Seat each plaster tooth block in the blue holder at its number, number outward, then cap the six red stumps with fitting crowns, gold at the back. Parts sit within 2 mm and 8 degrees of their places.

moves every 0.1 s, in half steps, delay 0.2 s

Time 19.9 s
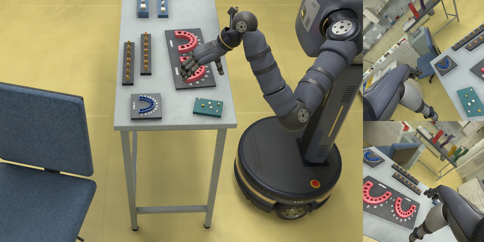C549 R531732617500600500400500496096t515488623i521606624m504606625r487607622l472604602e568720690 L524734505500600500600500504096t515512623i521394624m504394625r487393622l472396602e591740466

hold
R500494500 L500494500
R500482500e500482500 L500482500e500482500
R500466500e500466500 L500466500e502466500
R502454500e500454500 L502452500e500454500
R502446500e498450498 L502446500e496452501
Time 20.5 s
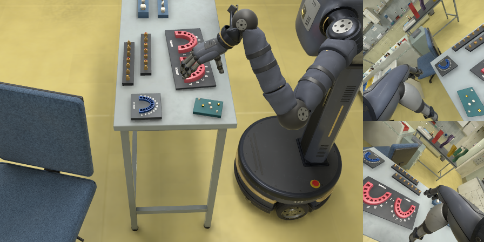C549 R531729617500600500400500496096t515488623i521606624m504606625r487607622l472604602e568718690 L524731505500600500600500504096t515512623i521394624m504394625r487393622l472396602e590739466

R500450500e498454500 L500452500e496454501
R500458500e500460500 L500460500e500460500
R500462500e500462500 L500462500e500460500
R500464500e502462500 L500462500e502462500
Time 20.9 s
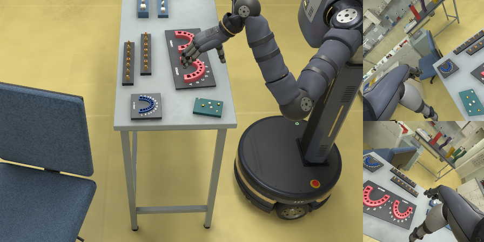C549 R531718617500600500400500496096t515488623i521606624m504606625r487607622l472604602e568708690 L524720505500600500600500504096t515512623i521394624m504394625r487393622l472396602e590729466

R502474500e504468503 L500472500e507468497
hold
hold
L500502500
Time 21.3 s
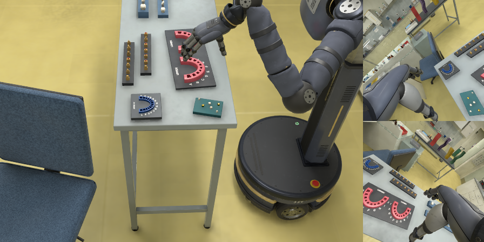C549 R531712617500600500400500496096t515488623i521606624m504606625r487607622l472604602e568699690 L524714505500600500600500504096t515512623i521394624m504394625r487393622l472396602e591720465

hold
R500498500
B501500501
B503500508
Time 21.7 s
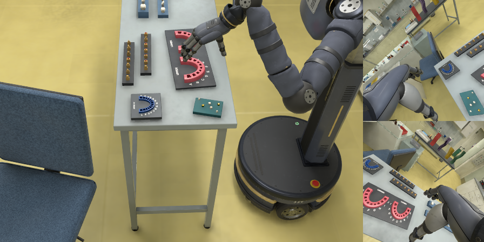C549 R531712617500600500400500496096t515488623i521606624m504606625r487607622l472604602e568700690 L524714505500600500600500504096t515512623i521394624m504394625r487393622l472396602e591720465

B507500520
B512500533
R497500495 L499502496 B517501544
L499502494 B522501554
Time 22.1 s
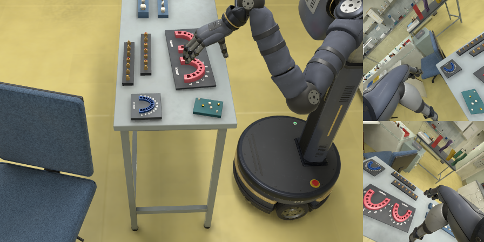C549 R528712613500600500400500492096t515488623i521606624m504606625r487607622l472604602e564700688 L526713500500600500600500508096t515512623i521394624m504394625r487393622l472396602e593720464

R497500495 B525501562
R499500496 B527502568
B529502574
B530502576
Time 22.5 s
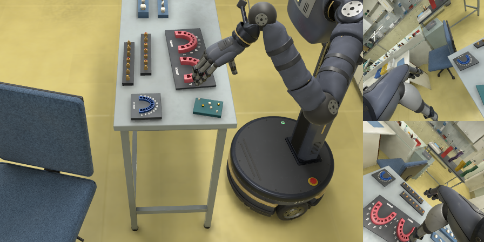C549 R515712590500600500403500475096t515488623i521606624m504606625r487607622l472604602e540700671 L532714478500600500597500525096t515512623i521394624m504394625r487393622l472396602e603720455

B530502576
L502500498 B530502576
B529502572
B526502567
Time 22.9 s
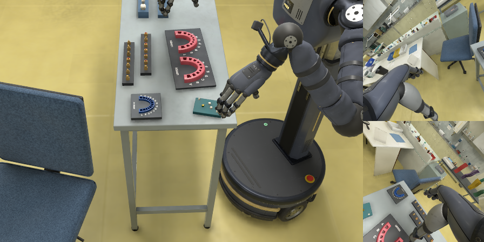C549 R505712555500600500411500454096t515488623i521606624m504606625r487607622l472604602e511700641 L547714451500600500589500546096t515512623i521394624m504394625r487393622l472396602e622720445

B523502559
L502498502 B520501550
L499498504 B516501539
R499500504 B512501528
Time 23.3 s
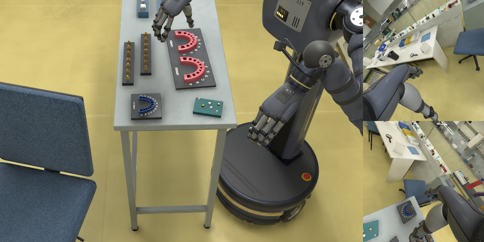C549 R503712525500600500422500437096t515488623i521606624m504606625r487607622l472604602e491700609 L564714431500600500578500563096t515512623i521394624m504394625r487393622l472396602e640720439

R499500506 B507500517
L497498504
R501498506
hold
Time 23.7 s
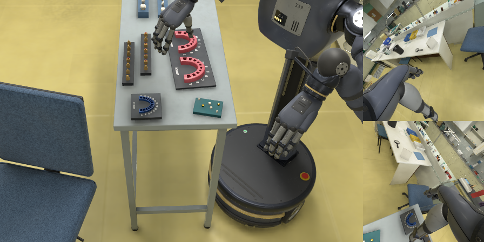C549 R503712514500600500427500432096t515488623i521606624m504606625r487607622l472604602e484700594 L571714424500600500573500568096t515512623i521394624m504394625r487393622l472396602e648720438

hold
L500500498
hold
hold
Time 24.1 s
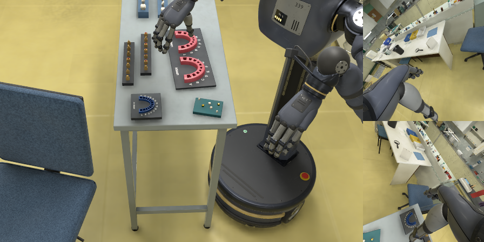C549 R503712515500600500427500432096t515488623i521606624m504606625r487607622l472604602e484700594 L571714425500600500573500568096t515512623i521394624m504394625r487393622l472396602e647720438

hold
hold
Ri498500500m500487500r500495501
Ri496500500m500461491r500472499l501485506
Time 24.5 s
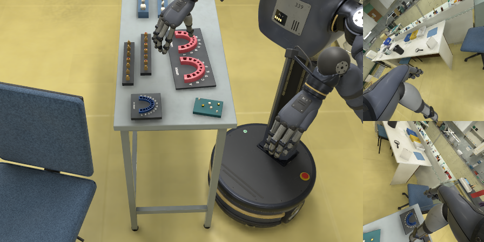C549 R503712515500600500427500432096t515488623i521606624m504606625r487607622l472604602e484700594 L571714425500600500573500568096t515512623i521394624m504394625r487393622l472396602e647720438

Ri495500500m501444468r501440477l505454502
Rm502454454r502442452l507437477
Ri498500500m502478461r505467448l506454454
Rr502493468l504483460
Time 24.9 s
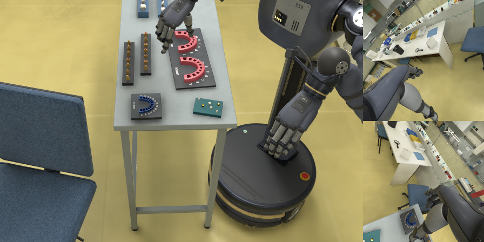C549 R503712515500600500427500432077t515488623i517605624m505555605r485558610l473570608e484700594 L571714424500600500573500568096t515512623i521394624m504394625r487393622l472396602e647720438

Rm500499493r500500489l501499481
Rm500500498r500500497l500501494
Rm500500499r500500499l501500496
R502502500498500498500
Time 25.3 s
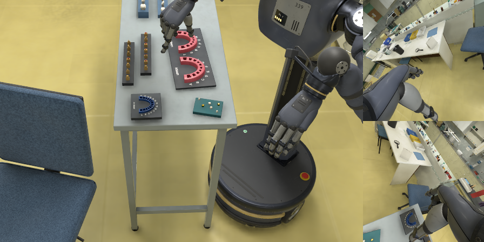C549 R503712515500600500427500432072t515488623i515605624m506544575r490540567l478539563e484700594 L571714424500600500573500568096t515512623i521394624m504394625r487393622l472396602e647720438

R507504497497498495500
R513506494495498491500
R519508493494498485500e498504510
R524512490493496481500e500498512
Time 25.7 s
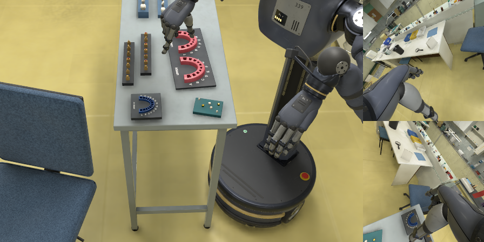C549 R504712514502600498427501431072t515488623i515606624m506544574r490540566l479539560e484700594 L571714424500600500573500568096t515512623i521394624m504394625r487393622l472396602e647720438

R530512488491496476500e500502512
R538512488488496470500e499510518
R544510489487496464500e501512518
R549506487486496457500e501514522
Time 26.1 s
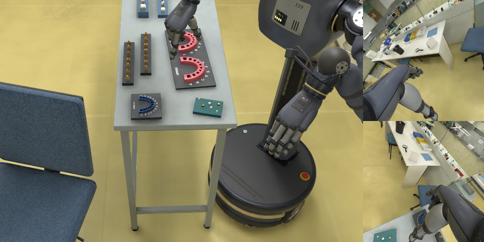C549 R511715512518598493430508429072t515488623i515606624m506544574r490540566l479539560e484701596 L571714424500600500573500568096t515512623i521394624m504394625r487393622l472396602e647720438

R554502488485498453500e500516526
R558496489484502447500e502514527
R560484489485504441500e501514531
R560474491484506435500e503516531
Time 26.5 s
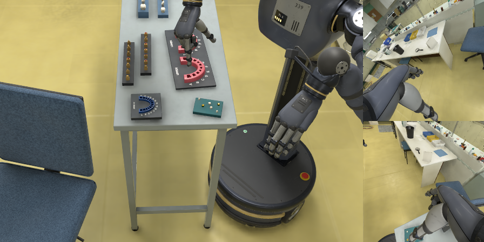C549 R523715509548586484436522426072t515488623i515606624m506544574r490540566l479539560e484704600 L571714424500600500573500568096t515512623i521394624m504394625r487393622l472396602e647720438

R556462490485508429500e503514535
R548452491486512423500e507514531
R536440491488516417500e507514535
R521430493489520411500e508512538
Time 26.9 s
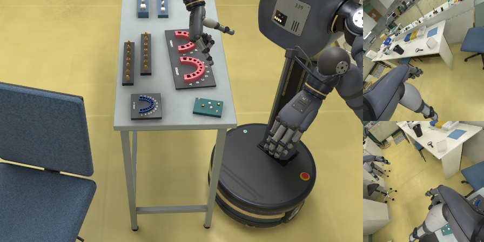C549 R537707506582550472449543426072t515488623i515606624m506544574r490540566l479539560e485706606 L571714424500600500573500568096t515512623i521394624m504394625r487393622l472396602e647721438

R503422492492522408500e508514540
R479418493493524404500e510512538
R455420491495528400500e510512540
R431424491498530394500e511510536
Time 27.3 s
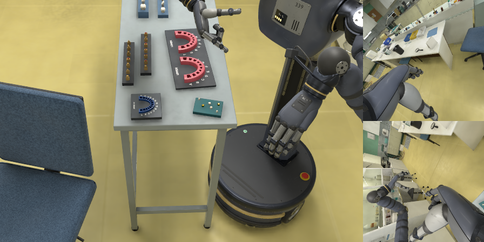C549 R541689503590489457474564428072t515488623i515606624m506544574r490540566l479539560e486709614 L571714424500600500573500568096t515512623i521394624m504394625r487393622l472396602e647720438

R412432491499530389500e510510530
R399448486502528381500e507512517
R398466482505524377500
R402482477506518382500
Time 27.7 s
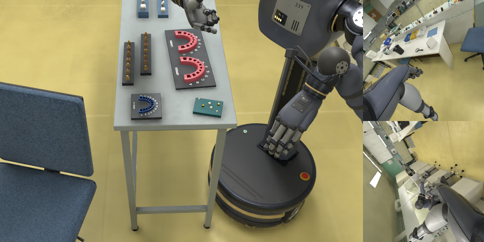C549 R523672501544432442514569429072t515488623i515606624m506544574r490540566l479539560e488711621 L571714424500600500573500568096t515512623i521394624m504394625r487393622l472396602e647720438

R415496475505514387500
R425506476508514398500e494508473
R438512480510514408500e494506471
R450520484513514417500e494500473
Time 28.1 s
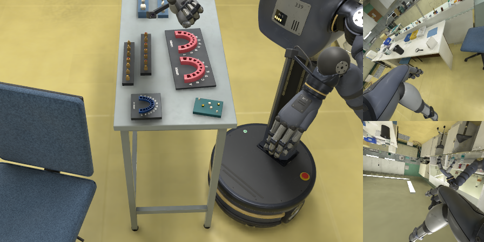C549 R500668496471428437555541427072t515488623i515606624m506544574r490540566l479539560e488713620 L571714424500600500573500568096t515512623i521394624m504394625r487393622l472396602e647720438

R463530488516512424500e494494475
R475542490521512428500e494494475
R484550498525512431500e495490477
R489558508527512429500e496490487
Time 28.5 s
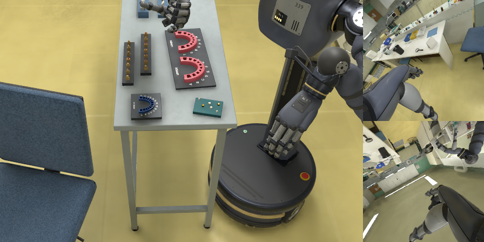C549 R488677492428472436564510424072t515488623i515606624m506544574r490540566l479539560e487713613 L571714424500600500573500568096t515512623i521394624m504394625r487393622l472396602e647720438

R490562523528514425500e497492495
R488564541525520419500e499496506
R485562558523528415500e501494518
R489558571521532414500e504494527
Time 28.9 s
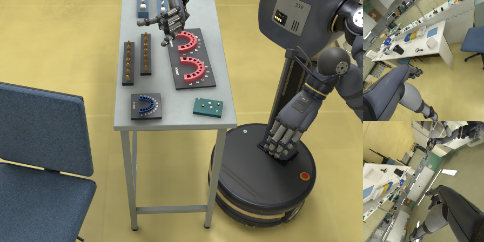C549 R485690495421521442558494419072t515488623i515606624m506544574r490540566l479539560e486712611 L571714424500600500573500568096t515512623i521394624m504394625r487393622l472396602e647720438

R494550576517536418500e506496529
R502540577516536424500e507498531
R507530574515536431500e508498530
R512524569515534440500e506496525
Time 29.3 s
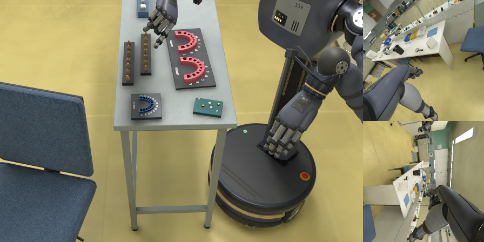C549 R484704512440573466526478406072t515488623i515606624m506544574r490540566l479539560e487711617 L571714424500600500573500568096t515512623i521394624m504394625r487393622l472396602e647720438

R515520563514532448500e505496519
R517514557513528455500e505500517
R516508551512526461500
R515506545511522467500
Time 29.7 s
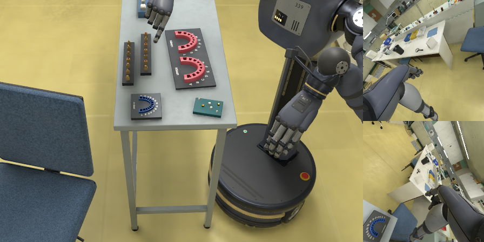C549 R488710527471595486494484402072t515488623i515606624m506544574r490540566l479539560e489710623 L571714424500600500573500568096t515512623i521394624m504394625r487393622l472396602e647720438

R514504539511518471500
R514502530510514477500e503498509
R510500524508512485500e500502500
R508502515506508489500
